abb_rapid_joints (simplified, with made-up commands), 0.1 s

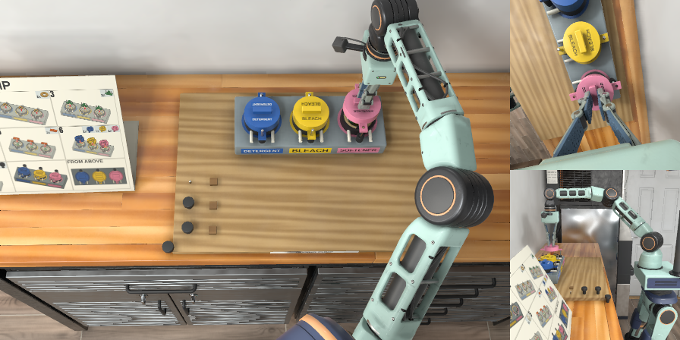R joints 36 45 56 63 -36 88 -77, 611 -77 163, 0 0 -100, 100 0 0, 13. Torso joints 441. Base. Camera -56 188 1239, 42 -1 -91, -1 -100 1
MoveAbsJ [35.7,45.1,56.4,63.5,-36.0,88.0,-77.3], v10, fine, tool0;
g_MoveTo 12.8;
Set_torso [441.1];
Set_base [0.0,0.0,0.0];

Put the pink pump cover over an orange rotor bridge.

MoveAbsJ [35.8,45.2,56.3,63.6,-36.1,87.8,-77.3], v10, fine, tool0;
g_MoveTo 6.0;
